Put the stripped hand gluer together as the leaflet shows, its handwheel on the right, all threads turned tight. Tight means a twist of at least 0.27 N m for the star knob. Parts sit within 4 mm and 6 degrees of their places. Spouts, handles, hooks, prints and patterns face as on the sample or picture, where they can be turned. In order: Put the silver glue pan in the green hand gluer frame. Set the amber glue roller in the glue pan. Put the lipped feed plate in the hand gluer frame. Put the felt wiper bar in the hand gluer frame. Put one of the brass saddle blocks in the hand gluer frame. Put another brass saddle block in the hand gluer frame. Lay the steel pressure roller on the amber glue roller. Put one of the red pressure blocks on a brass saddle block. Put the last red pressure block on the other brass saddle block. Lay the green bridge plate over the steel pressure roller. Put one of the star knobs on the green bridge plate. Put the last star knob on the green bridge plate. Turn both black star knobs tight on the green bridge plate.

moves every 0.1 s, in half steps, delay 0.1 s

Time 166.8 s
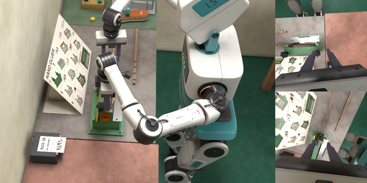C552 R489841561500600499599500514050e528772625 L488841500499600500507501400050e527792439

hold
R500500500
hold
hold
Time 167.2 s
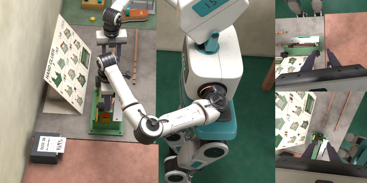C552 R489841561500600499599500514050e528772626 L488841500500600500507500400050e527791438

hold
hold
hold
hold
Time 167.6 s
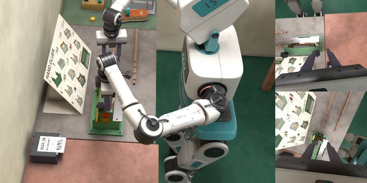C552 R489841561500600500599500514050e528772626 L488841500500600500507500400050e527791438

hold
hold
hold
hold
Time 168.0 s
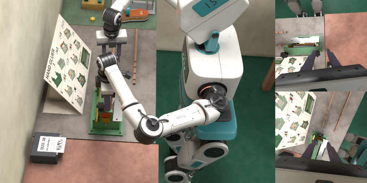C552 R489841561500600500599500514050e528772626 L488841500500600500507500400050e527791438

done
